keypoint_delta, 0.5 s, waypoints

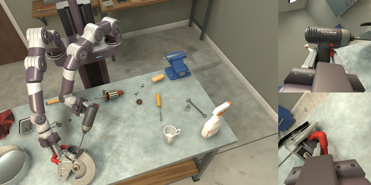R -473 1040 413, 28 80 -53, -94 35 4, 22. L -280 913 583, 81 -8 -58, -33 75 -57, 51. Base. Camera 2007, -3 78 62, 100 3 0

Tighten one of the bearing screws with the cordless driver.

R500500500479508501520492499 L499502497502493505496506494 B500500500
